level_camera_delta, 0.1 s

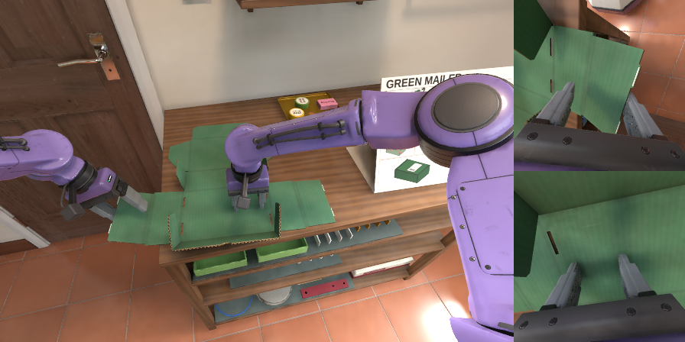R -22 545 377, 0 100 1, -99 0 -13, 55. L -312 513 337, 36 93 5, -93 36 -12, 71. Base. Head -7 48. Camera 560, 0 74 67, 100 0 0

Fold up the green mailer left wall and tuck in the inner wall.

R500515500499500500501 L522464505499500508499 B500500500
